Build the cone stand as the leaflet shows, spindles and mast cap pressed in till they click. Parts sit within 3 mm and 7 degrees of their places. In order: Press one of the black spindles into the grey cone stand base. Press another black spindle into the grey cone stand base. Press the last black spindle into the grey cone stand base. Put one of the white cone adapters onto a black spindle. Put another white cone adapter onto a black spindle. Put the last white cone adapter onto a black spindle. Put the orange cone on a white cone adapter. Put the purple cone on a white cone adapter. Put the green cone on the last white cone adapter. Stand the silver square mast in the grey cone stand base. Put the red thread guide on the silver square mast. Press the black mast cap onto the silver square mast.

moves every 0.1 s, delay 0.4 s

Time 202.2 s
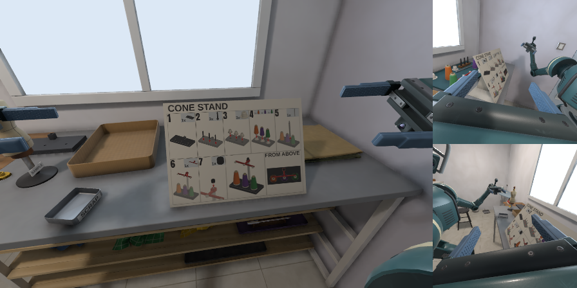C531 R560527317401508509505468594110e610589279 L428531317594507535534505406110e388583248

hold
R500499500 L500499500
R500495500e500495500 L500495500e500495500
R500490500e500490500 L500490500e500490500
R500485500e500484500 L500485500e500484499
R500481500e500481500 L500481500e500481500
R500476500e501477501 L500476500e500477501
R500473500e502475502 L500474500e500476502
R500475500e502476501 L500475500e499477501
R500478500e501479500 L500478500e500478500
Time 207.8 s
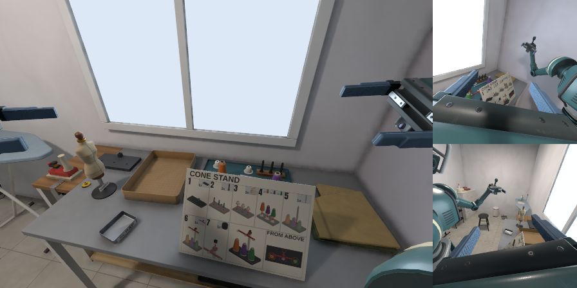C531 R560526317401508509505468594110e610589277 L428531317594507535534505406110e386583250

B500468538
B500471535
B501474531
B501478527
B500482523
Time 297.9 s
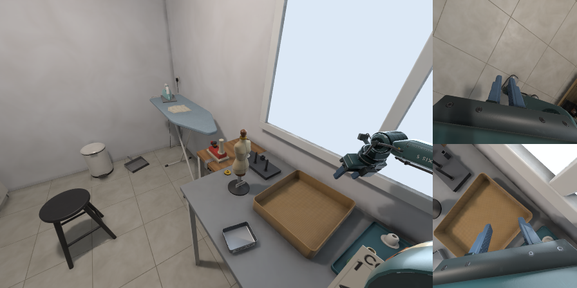C531 R624614375501593537600500498056e625550281 L415744207494598521566488574015e437618188

B435485489
B439485490
B445486490
B452489491
B460491493
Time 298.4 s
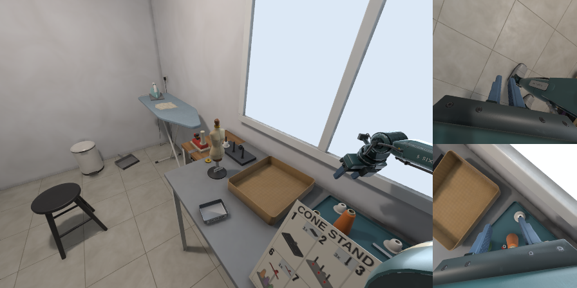C531 R624614376500593537600501498056e624550281 L415744208494597521566488574015e436618189

B470493495
B481495496
B492498498
hold
hold
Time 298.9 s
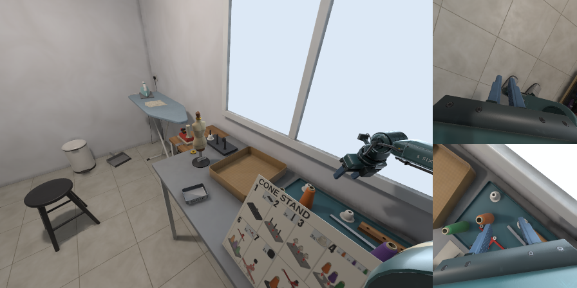C531 R624614376500593537600501498056e624550282 L415744208494597522566488574015e436618189

hold
hold
hold
hold
R502508499500501500500
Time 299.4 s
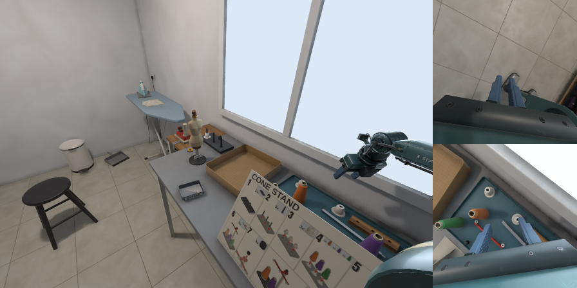C531 R624614376500593537600500498056e625550281 L415744208494597521566488574015e437618189

R505518498500503500500
R509531496499506500500
R512539495499508500500
R514546494499510500500
R514548494499510500500
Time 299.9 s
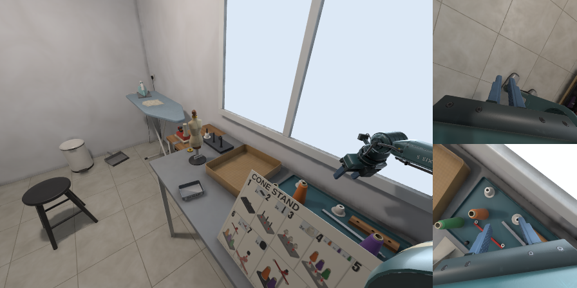C531 R624615376501593537600500497056e625550281 L415744208494597521566488574015e437618189

R513544494499508500500
R511537495499506499500
R508526497
R505517498500501500500
R502508499
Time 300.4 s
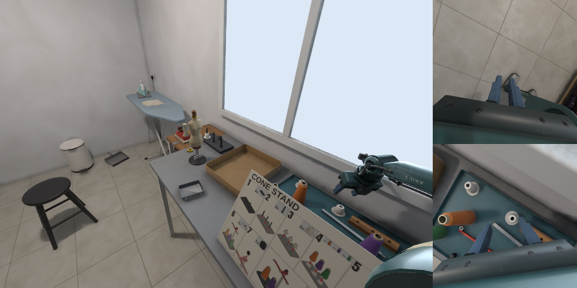C531 R630636373506594535598501483056e623559283 L415744208494597521566488574015e436618189

hold
R500500500
hold
R500501500
R500506502
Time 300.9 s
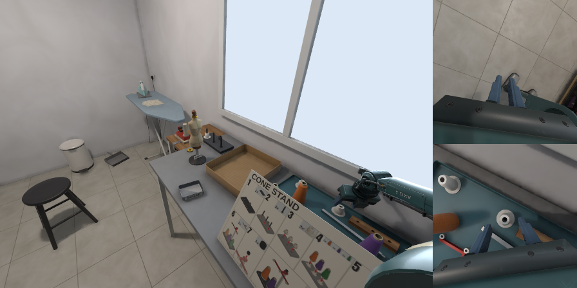C531 R634649371508594533597500477056e620566285 L415744208494597521566488574015e436618189

R500513503
R501518504
R501519504500500499500
R501516503
R501512502
R501506501
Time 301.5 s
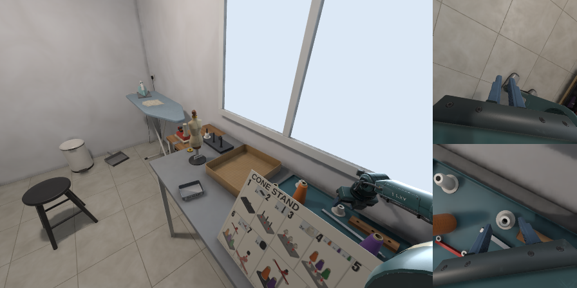C531 R634652372507594533597500477056e618569286 L415744208494597521566488574015e436618189

hold
R500500500
R500500500500500500495
hold
R500500500500500500495
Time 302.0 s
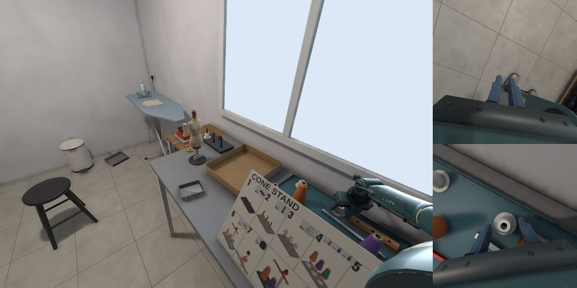C531 R634659373508594533597500477056e614575289 L415744208494597521566488574015e436618189

hold
R500500500500500500495
hold
R500500500500500500495
hold
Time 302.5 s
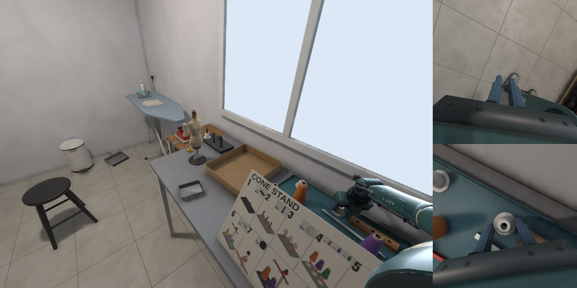C531 R634659373508594533597499477046e614575289 L415744208494597521566488574015e436618189

R500500500500500500495
hold
R500500500500500500495
hold
R500500500500500500495
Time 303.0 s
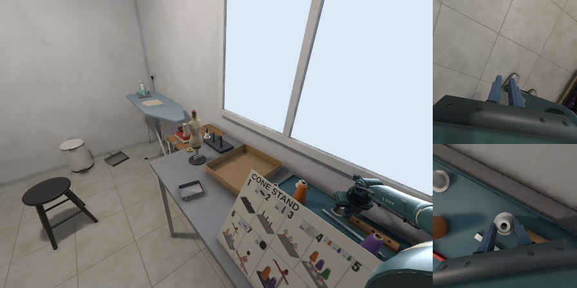C531 R634659373508594533597499477032e614575289 L415744208494597521566488574015e436618189

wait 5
R500500501
hold
hold
hold
R500491500
R499482500
R495473501500495500500
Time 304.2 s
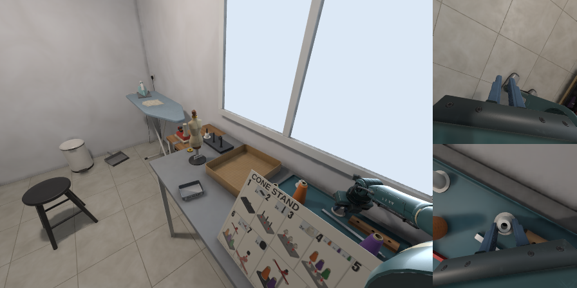C531 R634659374508594533597499477031e614575289 L415744208494597521566488574015e436618189

R490468503500489500500
R487467504500484500500
R484470505500482501500
R484474504499481501500
R484475504500481500500
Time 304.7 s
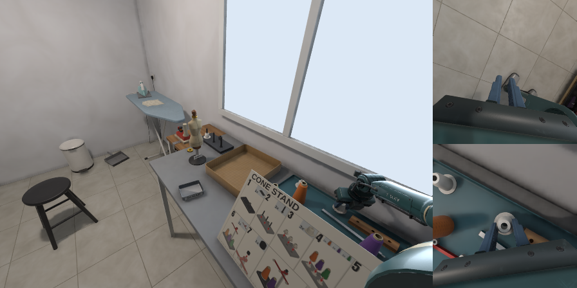C531 R633652374508594534598499480031e617571287 L415744208494597521566488574015e436618189

R484475504500481500500
R485474504500481500500
R486475504500483501500
R486477504500485500500
R489482503499489500500
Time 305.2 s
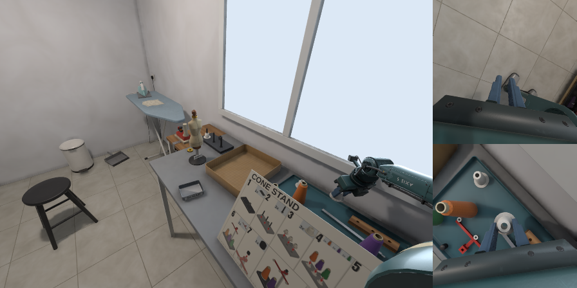C531 R625637376496594534599500512031e620563285 L415744208494597521566488574015e436618189

R492487502500493500500
R496494501500496500500
hold
hold
R500500500
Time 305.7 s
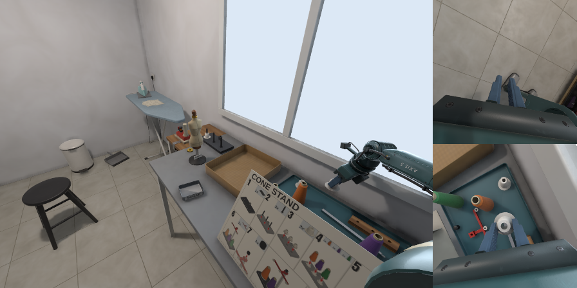C531 R618624378486594532592500540031e621560286 L415744208494597521566488574015e436618189

B501500500
B506502501
B516505503
B528509506
B539512508
B548515510
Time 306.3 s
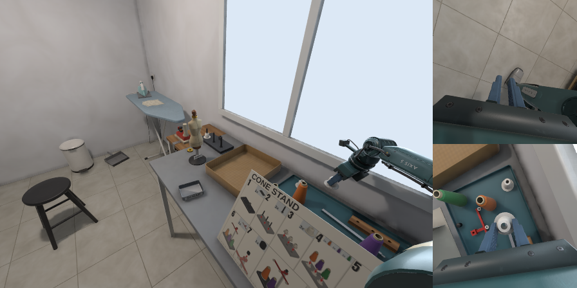C531 R617623378485594531590500543031e621560287 L415744208494597521566488574015e436618189

B555517511
B560519512
B562520512
B563520513
B562520513
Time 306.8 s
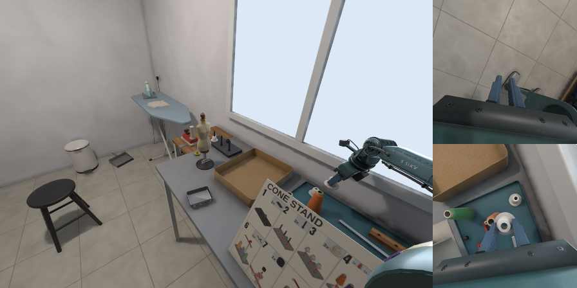C531 R617623378485594531590500543031e620560287 L415744208494597522566488574015e436618189

B558518512
B552516510
B545514509
B535512507
B525508505
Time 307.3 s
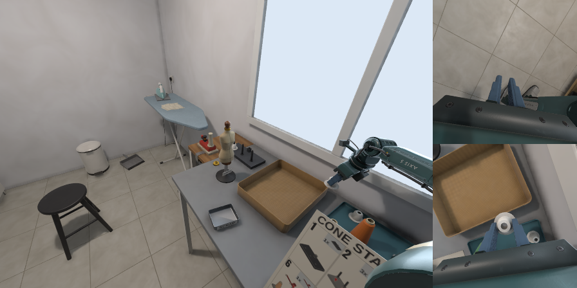C531 R617623378485594531590500543031e621560286 L415744208494598521566488574015e437618189

B513504503
B506501501
B510501502
B522502504
B535503507
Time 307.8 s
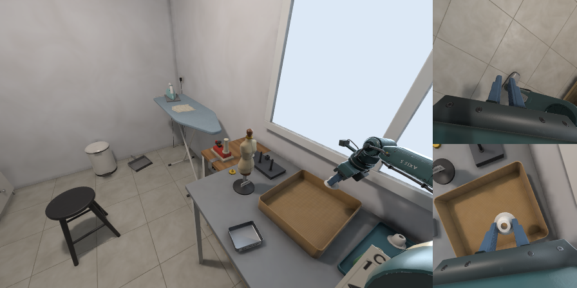C531 R617623378485594531590500543031e621560286 L415744207494598521566488574015e437618188

B546505509
B554506511
B561506512
B565507513
B567507513
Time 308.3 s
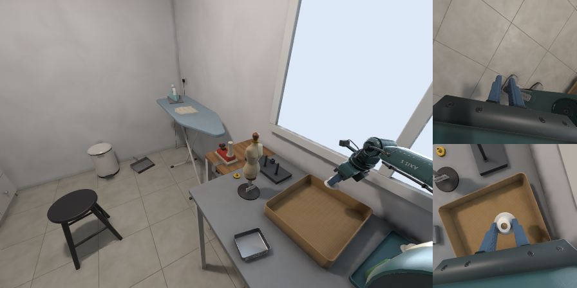C531 R617623378485594531590500543031e621560287 L415744208494597522566488574015e436618189

B566507513
B563506512
B559506512
B552506510
B543505509
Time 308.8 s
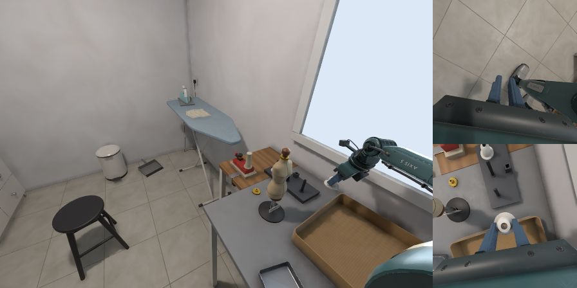C531 R617623378485594531590500543031e621560286 L415744207494597521566488574015e436618189

B532503506
B521502504
B510501502
hold
hold
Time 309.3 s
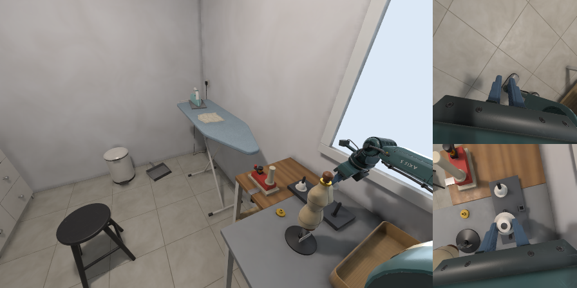C531 R617623378485594531590500543031e621560286 L415744207494598521566488574015e437618188

hold
hold
hold
hold
R502506499
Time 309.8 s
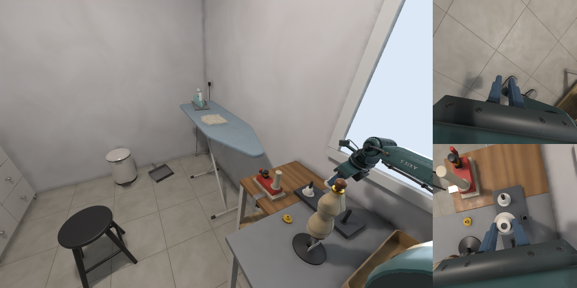C531 R617623378485594531590500543031e621560287 L415744208494597521566488574015e436618189

R504513498
R505520496501500500500
R504522497
R503520498
R501516499
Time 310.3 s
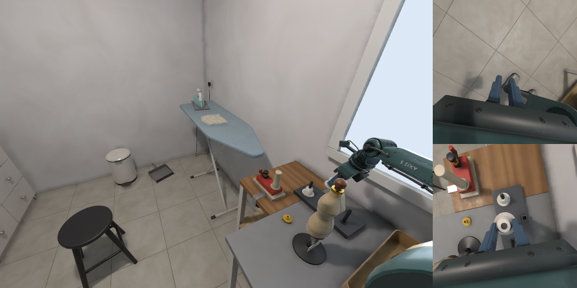C531 R618624378485594531590500543031e621560287 L415744208494597521566488574015e437618189

R500513499
R500511500
R500510500
R500511500
R500515500
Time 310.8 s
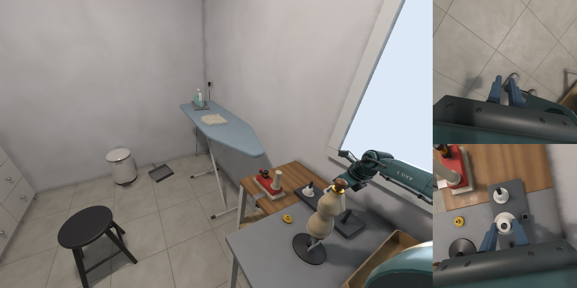C531 R619634377485594532590500543031e620563286 L415744208494597521566488574015e436618189

R501519500
R501520500
R501520499500500500500
R501519499
R501517499
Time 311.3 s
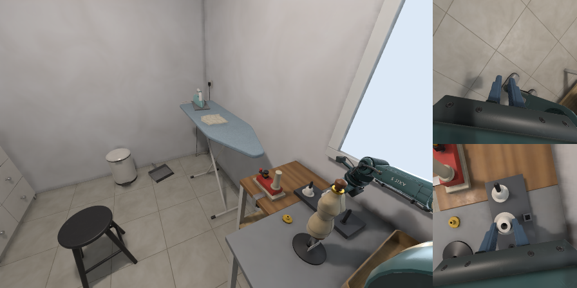C531 R619641377485593532590500543031e618567287 L415744208494597521566488574015e437618189

R501514500
R501511500
R501507500
R501505500500500500504
hold
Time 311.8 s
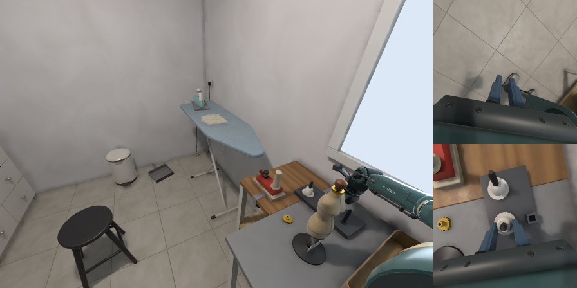C531 R619651377484593533590500543031e615573289 L415744208494597521566488574015e437618189

hold
hold
hold
R500500500
hold
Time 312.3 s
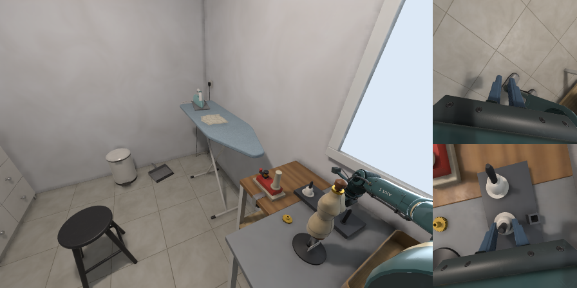C531 R619653377484593532590500543031e613575291 L415744208494597521566488574015e437618189

hold
hold
R500500500500500500519
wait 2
R500500500
R500498500
R501491500
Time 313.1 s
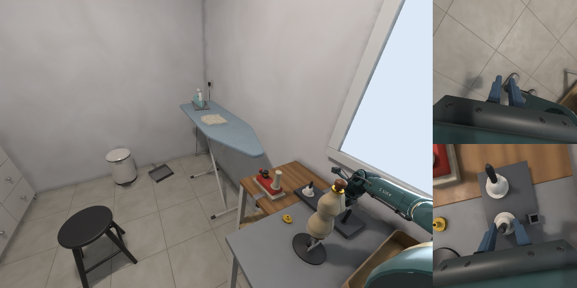C531 R619653377484593532590500543039e613575290 L415744208494597521566488574015e436618189

R501481500
R500469499
R499462499
R500460500
R500464501500500500506
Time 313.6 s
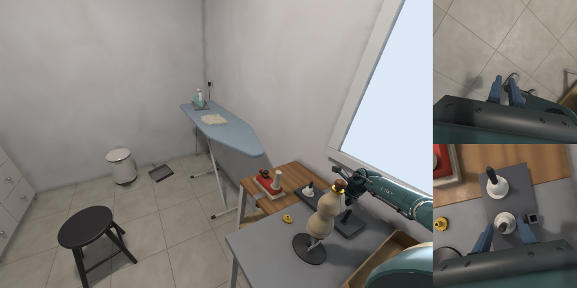C531 R619651377484593532590500543050e614574290 L415744208494597521566488574015e436618189

R499473500
R499484500
R500493500
hold
R500500500
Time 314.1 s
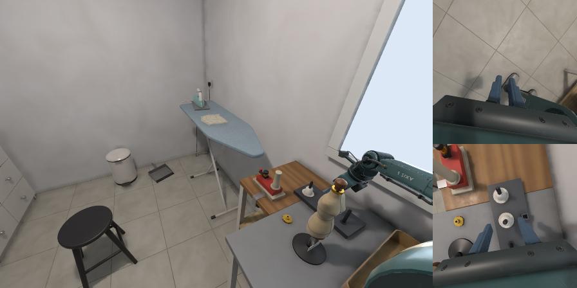C531 R619632377485593532590500543056e620563286 L415744208494597521566488574015e436618189

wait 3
B497500497
B487499487
B471498472
B457497458
B448496450
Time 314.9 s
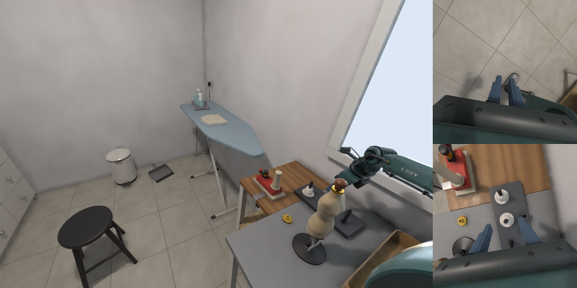C531 R619629377485593532590500543056e621561286 L415744208494597521566488574015e436618189

B447496448
B453497455
B467498468
B484499484
B491498489
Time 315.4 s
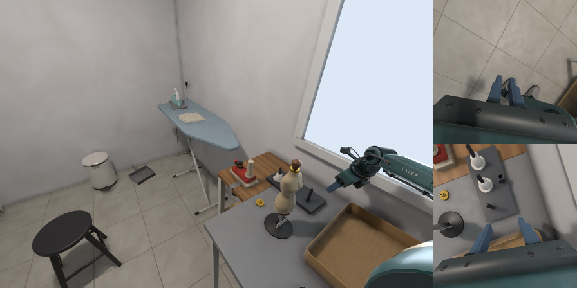C531 R619629377485593532590500543056e618561291 L415744208494598521566488574015e436618190

B483494481
B467490465
B453487453
B448486448
B451486451
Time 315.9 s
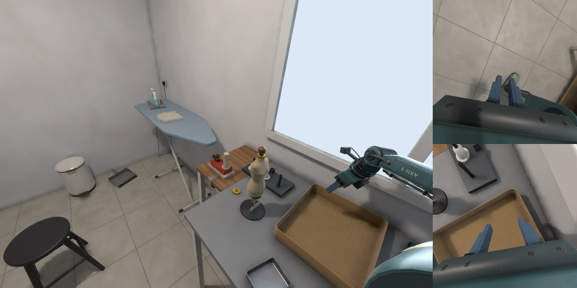C531 R619629376485593532590500543056e621561286 L416744207494598521566488574015e437618188

B461489460
B476493475
hold
hold
hold
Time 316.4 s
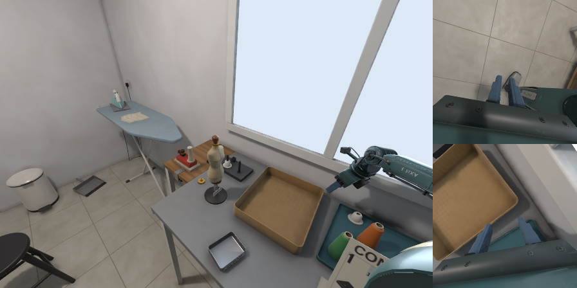C531 R619629377485593532590500543056e618561290 L415744208494597522566488574015e435618190

hold
hold
hold
hold
R503503500500505500500
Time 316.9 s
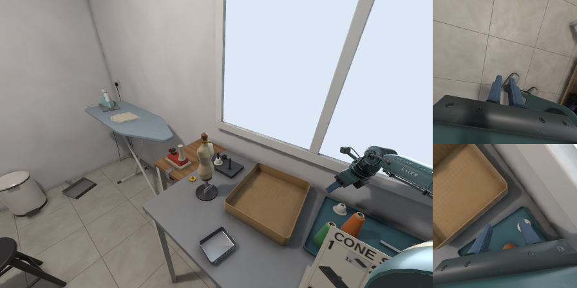C531 R619629376485593532590500543056e621561285 L415744207494597521566488574015e437618188

R506507499501511500500
R509511499501519500500
R511512499501526501500
R512513499501530501500
R512513499501532500500
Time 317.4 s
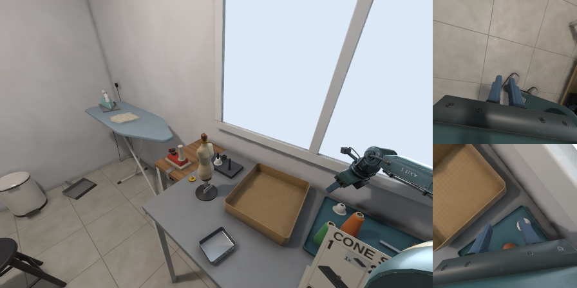C531 R620630377486593533592500539056e621561286 L415744208494597521566488574015e436618189

R512513499501532500500
R512512499502532500500
R513514498502533500500
R512514497501532500500
R513515496501528500500
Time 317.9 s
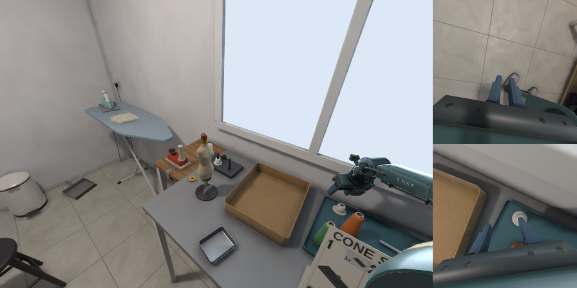C531 R626637376504593537599500490056e621561285 L415744208494597521566488574015e436618189

R513516497501521500500
R512516497500512500500
R510513498
R506508499
hold
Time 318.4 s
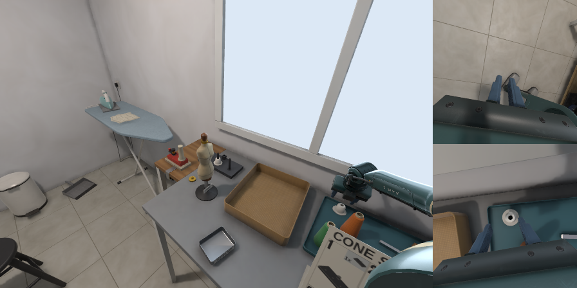C531 R633645374523592531580500440056e619566287 L415744208494597521566488574015e437618189

hold
hold
hold
R500506500
R500512501501500500500
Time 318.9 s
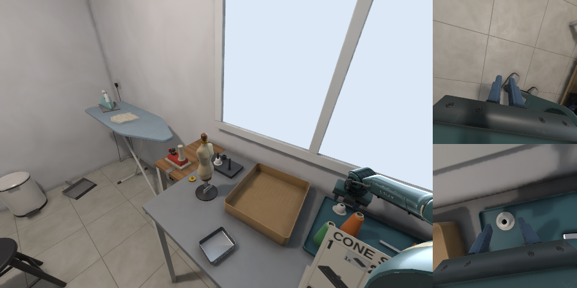C531 R636649374525592529576500434056e616570288 L415744208494597521566488574015e436618189

R500517502
R501517503
R501515502
R501512502
R501506501
hold
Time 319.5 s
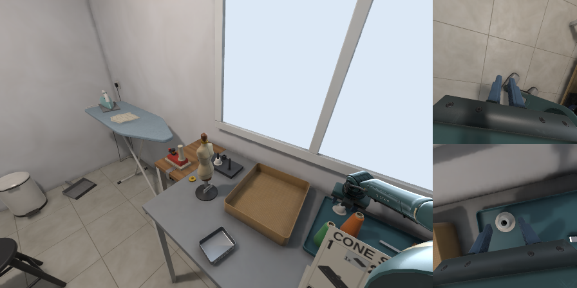C531 R636655374525592530576500435056e615573289 L415744208494597521566488574015e436618189

hold
R500500500500500499495
hold
R500500500500500500495
hold
R501500500500500500495
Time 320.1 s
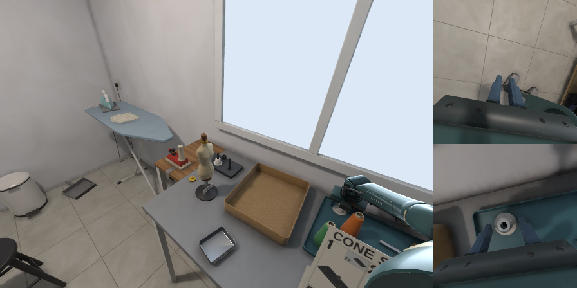C531 R636658375525592530576500434056e612576291 L415744208494597521566488574015e436618189

hold
R500500500500500500495
hold
R500500500500500500495
hold
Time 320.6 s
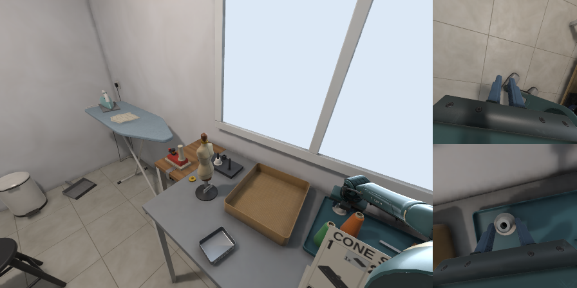C531 R637658375526592530576500434041e612576291 L415744208494597521566488574015e436618189

R500500500500500500495
hold
R500500500500500500495
hold
hold
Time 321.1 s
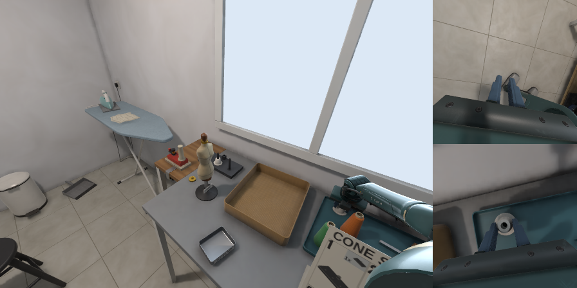C531 R637658375526592530576500434032e612576291 L415744208494597521566488574015e436618189

hold
R500493500
R499484500
R496473501500496500500
R491466503500492500500
R484464506500487500500
R476468509499484501500
R471475511499482501500
